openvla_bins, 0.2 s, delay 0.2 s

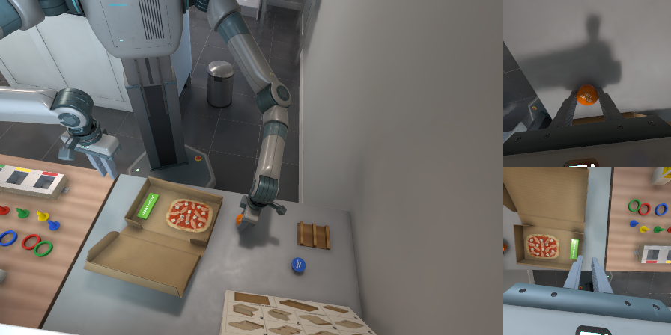R -435 18 799, -13 59 80, -96 -27 4, 22. L -33 203 1001, -29 53 80, -23 77 -60, 49. Base. Camera 1757, 12 -59 -80

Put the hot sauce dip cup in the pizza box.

128 128 128 128 128 128 44 129 121 118 128 128 128 93 128 128 128
